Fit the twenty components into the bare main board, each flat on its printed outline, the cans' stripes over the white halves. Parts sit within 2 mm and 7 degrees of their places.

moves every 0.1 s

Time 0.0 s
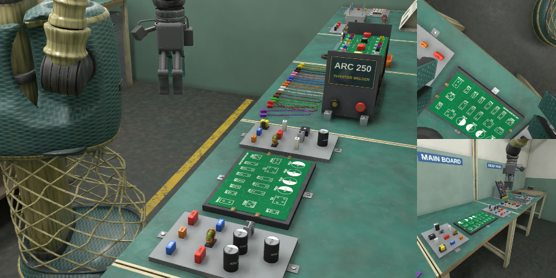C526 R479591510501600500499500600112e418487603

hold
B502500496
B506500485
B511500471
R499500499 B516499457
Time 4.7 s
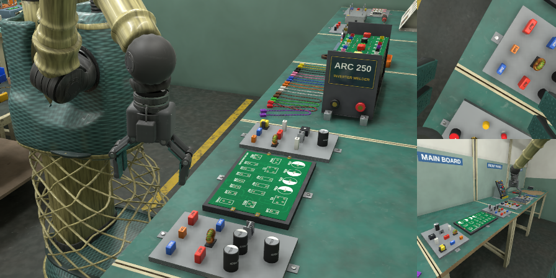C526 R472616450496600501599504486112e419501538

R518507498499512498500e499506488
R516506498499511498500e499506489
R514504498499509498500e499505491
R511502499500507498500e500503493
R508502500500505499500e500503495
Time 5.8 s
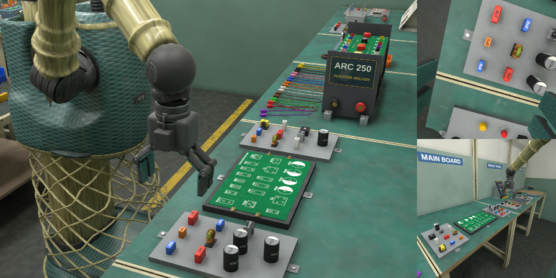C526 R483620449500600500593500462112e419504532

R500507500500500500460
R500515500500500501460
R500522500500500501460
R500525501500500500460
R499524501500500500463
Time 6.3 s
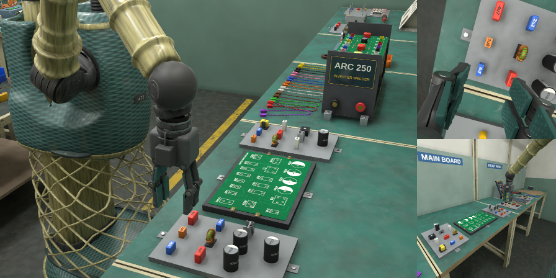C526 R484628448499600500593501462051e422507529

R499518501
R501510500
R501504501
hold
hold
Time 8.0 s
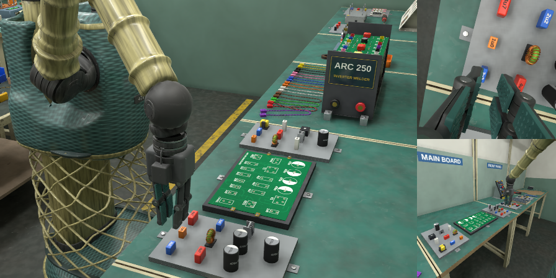C526 R481638448500600500592500461021e423509526

R495522499
R498522500
R500516501
R500509501
hold
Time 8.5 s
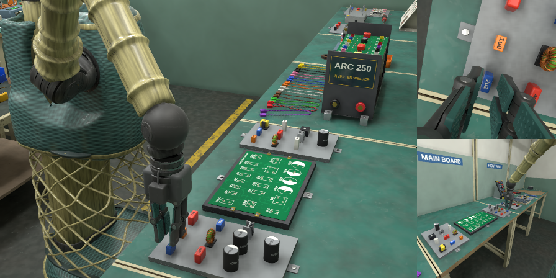C526 R480648448500600500592500461021e424513522

R501501500
hold
hold
R500504500
R500510501
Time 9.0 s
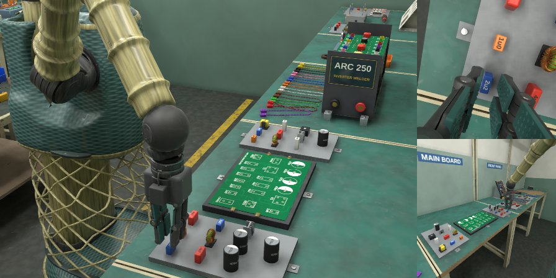C526 R480648448500600499592500461021e425513522

R500514501
R500513500
R500509500
R500505500
R500502501
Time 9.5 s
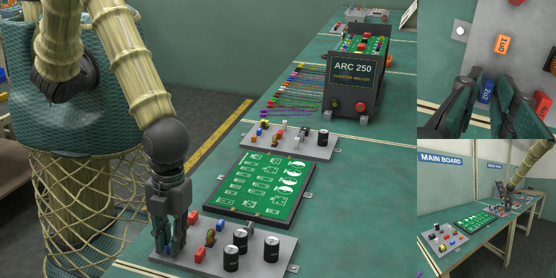C526 R480655448500600500592500461021e427516519

hold
hold
hold
R500500500500500500479
hold
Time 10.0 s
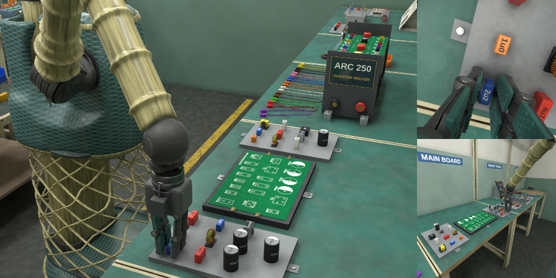C526 R480655448500600500592500461015e427516519

hold
hold
R500496501
R500489501
R501481503500499500500
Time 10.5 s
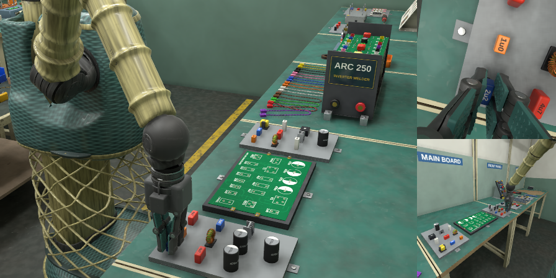C526 R480653448500600500592500461011e426515520

R504474507500497500500
R511477518500492500500
R519487532500485500500e495489513
R526496544500477500500
R529499551500471500500
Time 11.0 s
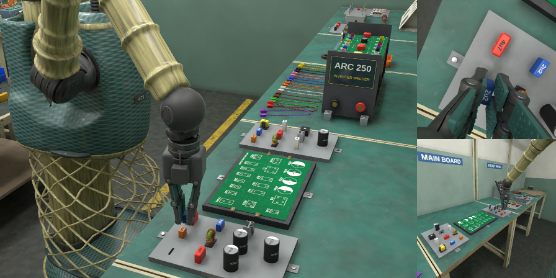C526 R489645463501600499599499488011e424509527

R531499555501467500500
R532499557501465500500e497495506
R532500556501464500500
R532500555501464499500
R532500555501464499500
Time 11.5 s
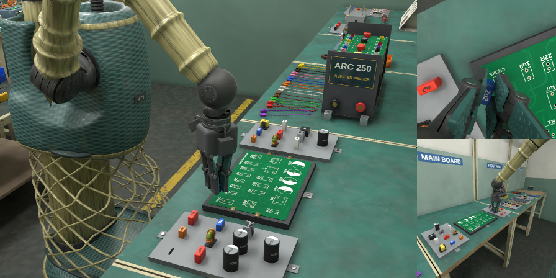C526 R506644494501600499586500552011e425506532

R532499555500465500500e506502501
R532500555500466500500e510503501
R532500554501469500500e513504502
R528500547501475499500
R521501536501482499500
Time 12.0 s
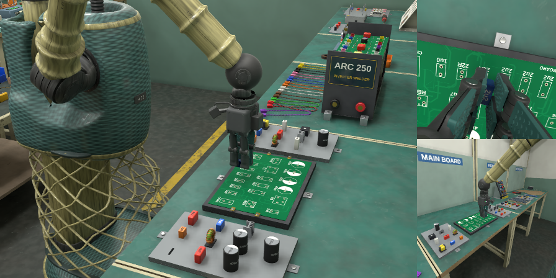C526 R522644521501600499545500589011e431507535

R512506522501489500500
R505512510
R501515502
R500512500500500499500
R500507500
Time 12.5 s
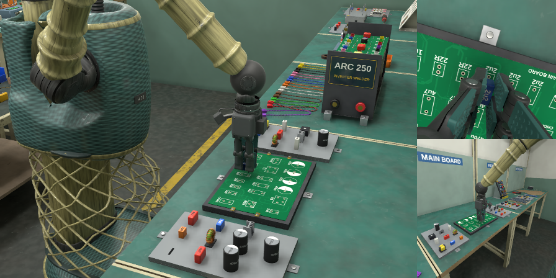C526 R524650525501600500539500592011e437509535

R500503500500500500500
hold
hold
hold
R500500501
R500502501
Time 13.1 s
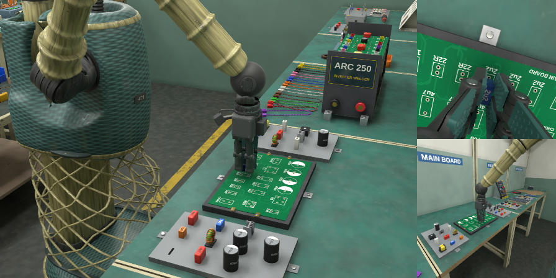C526 R524651525501600500539500592011e437510535

R500504500
R500504500
R500505500
R499505500
R500504500
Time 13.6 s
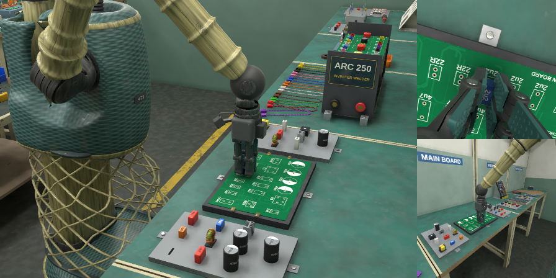C526 R524653525501600500539500592011e439511535

hold
hold
R500500501500500500510
R500500500500500500509
R500500500
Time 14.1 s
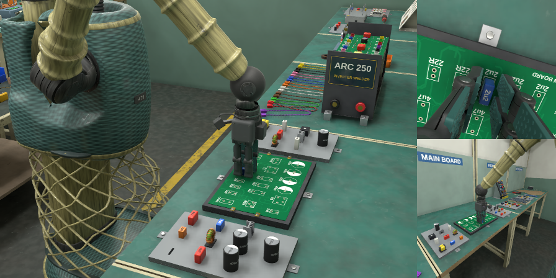C526 R524653525501600500539500592021e439511535

hold
R500499501
R500492500
R500485500
R499481498500502500500
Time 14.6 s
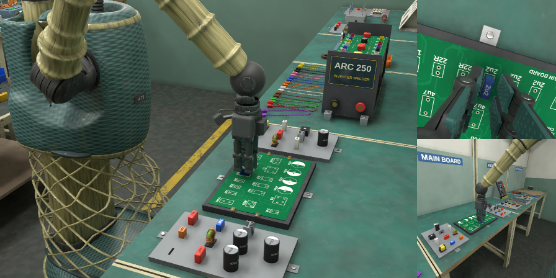C526 R524649525501600500539500592020e437510535

R498482493500505500500e488494501
R493489480500516500500e491496500
R488497464500528500500e496497501
R485500450500539500500e499498502
R482500442500546500500
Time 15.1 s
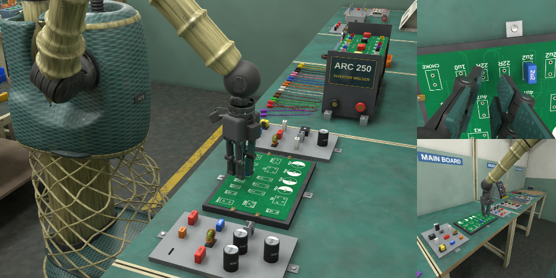C526 R520646510501600500572499570020e433507536

R480499438500549500500
R480499438500549500500
R481500439500548501500
R482501441500546501500e514509496
R485501452499538501500e512509495
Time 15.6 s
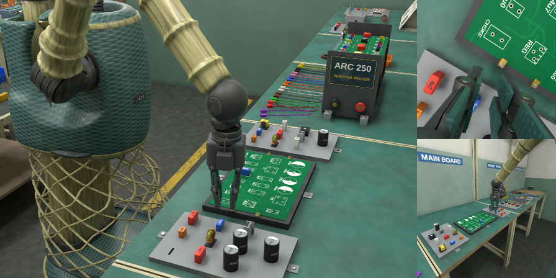C526 R509646477501600501599499487020e438510534

R488502465499527500500e511507497
R494505482499515500500e509505498
R498507494
hold
hold
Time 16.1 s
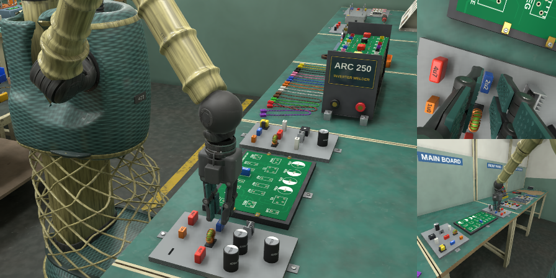C526 R506648467501600500592499461020e441513533

hold
R501500501
hold
hold
R500505500
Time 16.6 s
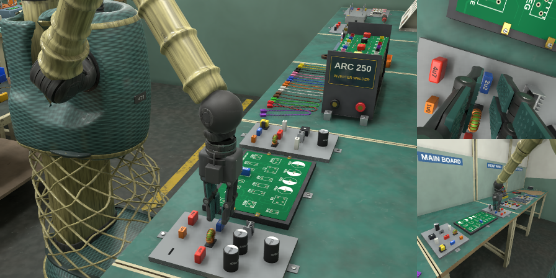C526 R506648467501600500592499462020e441513533

R500510500
R500514500
R500513501
R500509501
R500505500
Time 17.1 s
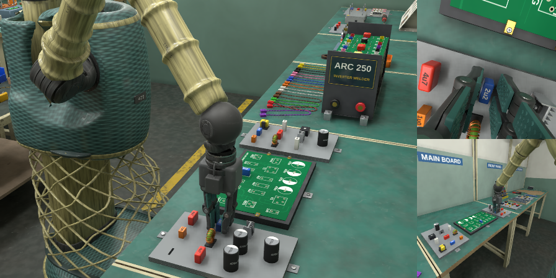C526 R506654467501600500592499462020e443515531

R500503500
hold
hold
hold
R500499501500501500480
hold
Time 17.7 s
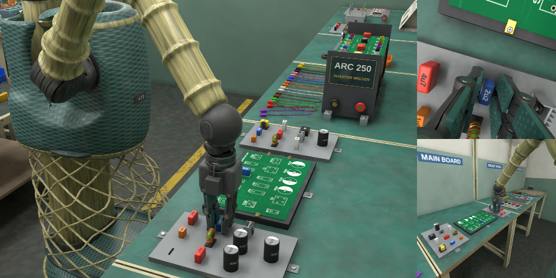C526 R506655467501600500592499461016e444516530

hold
hold
R500496500
R500488500
R502480506500496500500
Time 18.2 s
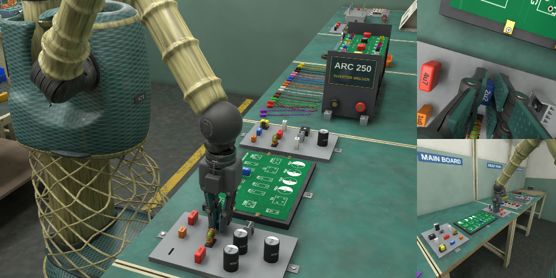C526 R506653467501600500592499461011e443515531

R505475516500489500500
R511478532500480501500
R516488548500469501500e488488512
R519497557500461500500e488491507
R520500560500457500500e489493504
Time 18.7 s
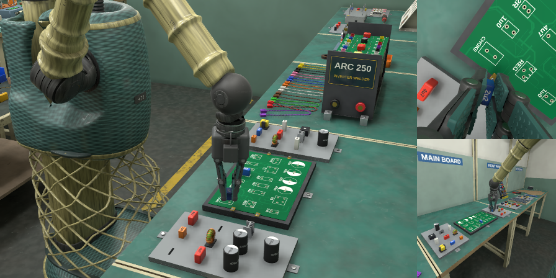C526 R513645487500600499600500505011e437508538

R520500562501456500500e492495501
R521500563501455500500e495497500
R522499563501455500500e497499499
R521500562501456500500
R518500554501463500500
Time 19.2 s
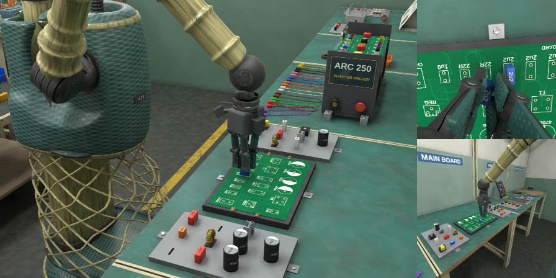C526 R523645520500600499563501577011e436507540

R514501542501473500500
R509505526501483500500
R504512512501492500500
R501515503
R500513500
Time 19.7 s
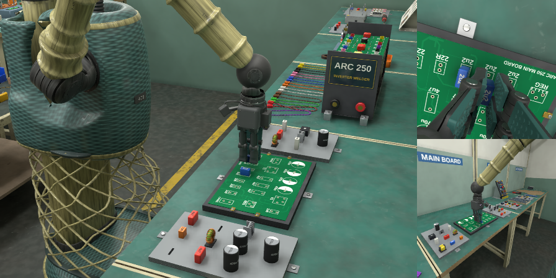C526 R528649533500600500539500592011e440509540

R500508500
hold
hold
hold
R499500500
R499502500
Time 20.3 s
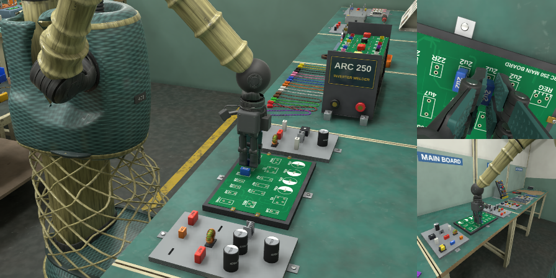C526 R528651533500600500539500592011e442509539

R499503500
R500504500
R500505500
R500505501
R500504501
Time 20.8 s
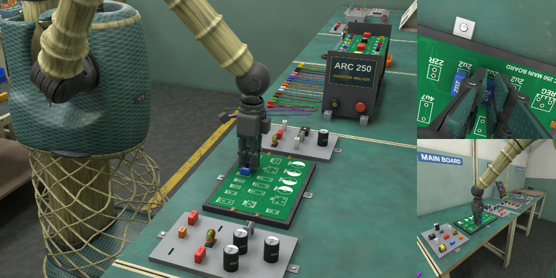C526 R527653533500600500539500592011e443510539

R500502500
hold
hold
R500500500
hold
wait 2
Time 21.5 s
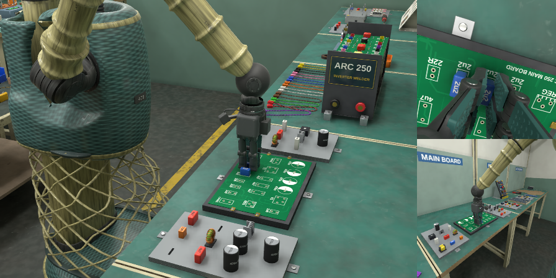C526 R527654533500600500539500592011e443510539

R500500500500500500510
R500500500500500500509
hold
hold
Re498501495
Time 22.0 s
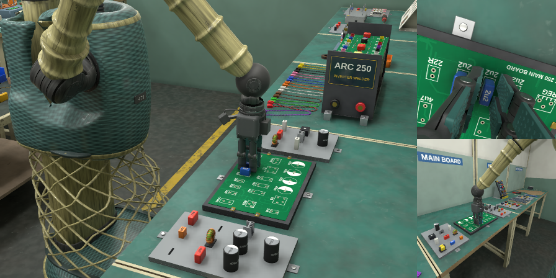C526 R527654533500600500539500592020e443510539

Re493506483
Re489510473
Re488512470
R500500501e488514470
Re488516469
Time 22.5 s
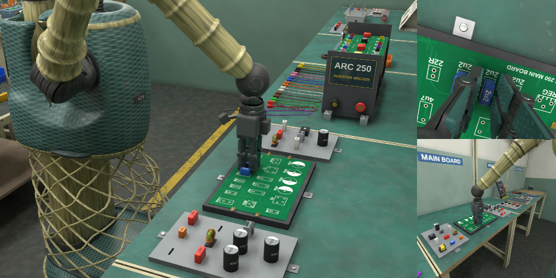C526 R527654533500600500539500592020e438516526

Re488517468
Re489519468
Re489521469
R501500501e489523470
Re490525470
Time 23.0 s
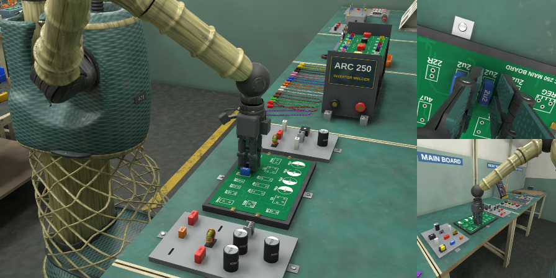C526 R527654533500600500539500592020e432526510

Re490525470
R500495500e490517479
R500489500
R500481503500501500500
R501477506500503500500
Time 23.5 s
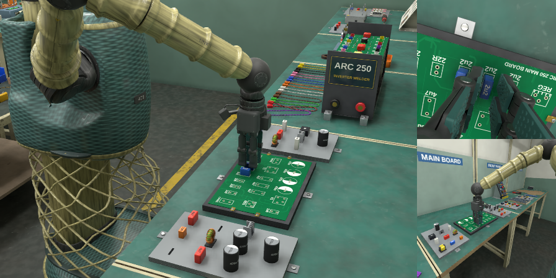C526 R527650533500600500539500592020e428532502

R504482516500512500500
R507492531500524500500e515481525
R511498548500536500500e527475540
R513500559500544500500e534469556
R514499563500548500500e536467567
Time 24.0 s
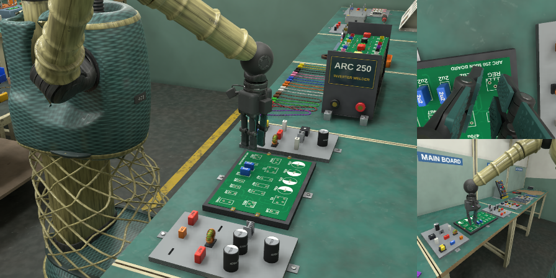C526 R532644552500600500579500561020e437520520

R514500564500549500500e534471572
R514500563500550499500e530475575
R514500562500549499500e526479576
R512501553501541499500
R510505540501531500500
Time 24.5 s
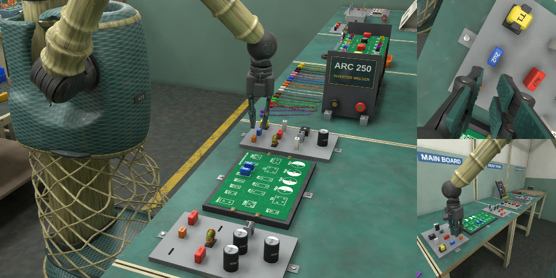C526 R538645583500600499599500484020e453507560

R506508523501519500500
R503509510
R500506502501502499500
hold
R500500500500500500500
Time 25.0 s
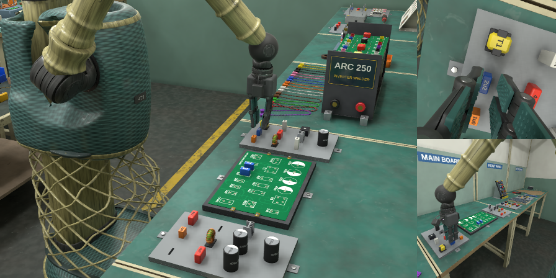C526 R540648591501600500592500461020e457507569

hold
R500500500
R499503500
R499508500
R499512501
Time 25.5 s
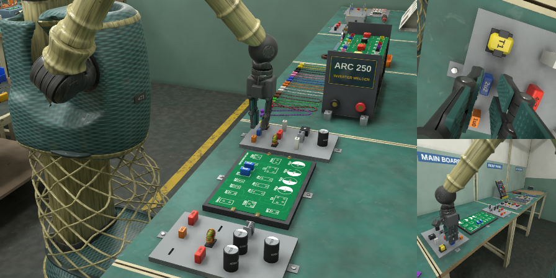C526 R540650592500600500592500461020e458508569

R500513501e508506498
R500511500e507506497
R500507500
R500503500
hold
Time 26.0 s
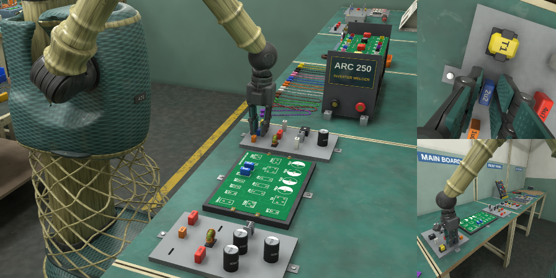C526 R540655592500600500592500461020e461510569

R500500500
hold
R500500501500500500480
hold
hold
hold
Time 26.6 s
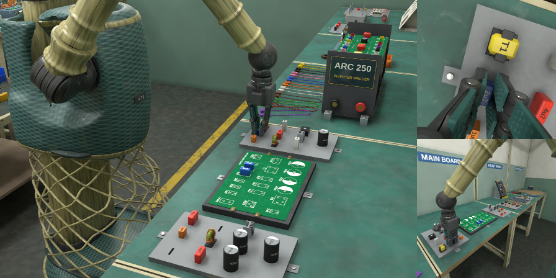C526 R540655592500600500592500461011e461510569

R500499500
R500494500
R500488499
R499481494500495500500
R498476487500488500500
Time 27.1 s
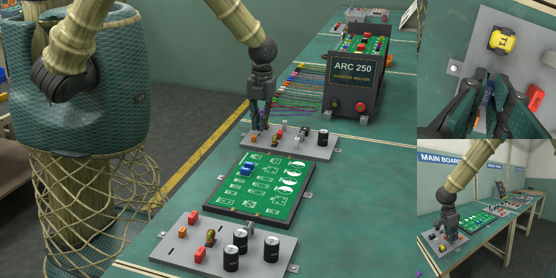C526 R540649590501600500594499466011e457508567

R495480474500476500500e480500459
R492489461500465500500e481509441
R490498451500458501500e480517432
R490501447500454501500e478522430
R490500446500453500500e475526431
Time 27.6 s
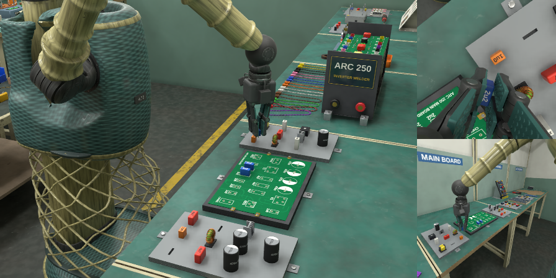C526 R535645566500600501593499537011e446514537

R489500445499453500500e472528435
R490501448499455500500e473529443
R491502453499458500500e475529451
R493507465499467500500
R496513478499478500500
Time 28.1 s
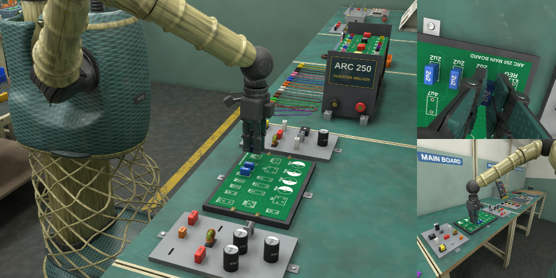C526 R531647542501600500545499589011e432529507

R499514490499489500500
R500511498500496500500
R499506501
hold
hold
hold
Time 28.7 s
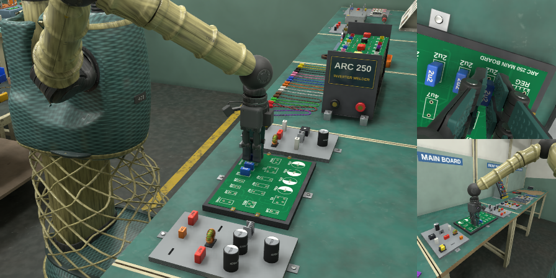C526 R530651540501600500539499592011e433532505

R500501501
R500502501
R499504501
R499505501
R500505500
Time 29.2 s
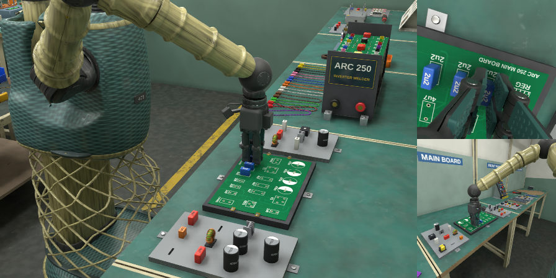C526 R530652541501600500539499592011e433532505

R500504500e503504498
R500503500e502503498
Re501502499
hold
hold
R500500500
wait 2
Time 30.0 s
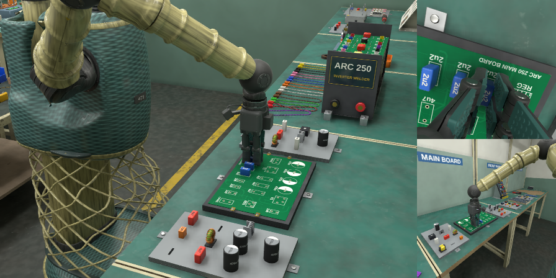C526 R530653540501600500539499592011e434533504

hold
hold
R500500500500500500511
hold
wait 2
R500496501
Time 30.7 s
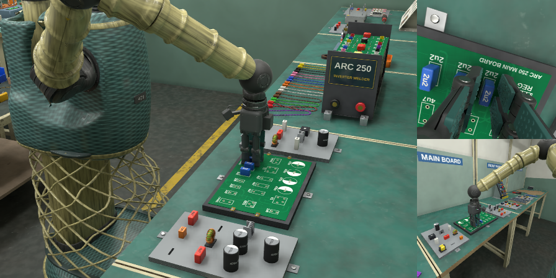C526 R530654540501600500539499592022e434533504

R500489501
R501479502500501500500
R502469503500503500500e490489505
R506470510499510501500e497486512
R511480521500521501500
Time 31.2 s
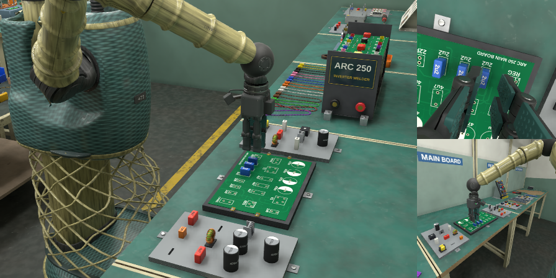C526 R531642542501600500545500589022e431528507

R519491533500533500500
R525496543500543500500e534475551
R527499549500548500500e539476559
R529500551500549500500e538479564
R528501550500549500500e536483566
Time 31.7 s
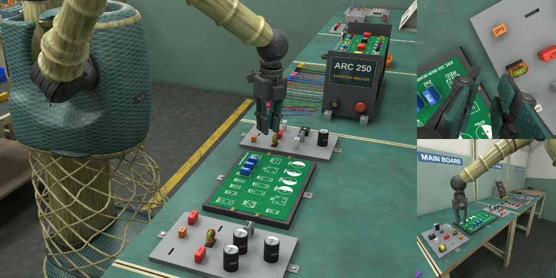C526 R544640565500600500595500531022e448516535

R527503549500549499500e533487567
R524507542500543499500
R518514531500533499500
R511517518501521499500
R504514507501510499500
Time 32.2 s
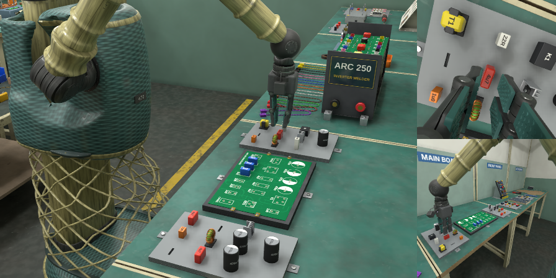C526 R555645585500600500593500463022e463513564

R500508502
R500503501500500500500
hold
hold
hold
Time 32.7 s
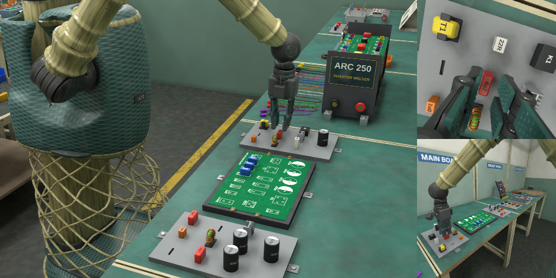C526 R555647585500600500592500461022e464513565

hold
R499506500
R499512500
R500515500e507507497
R500514500
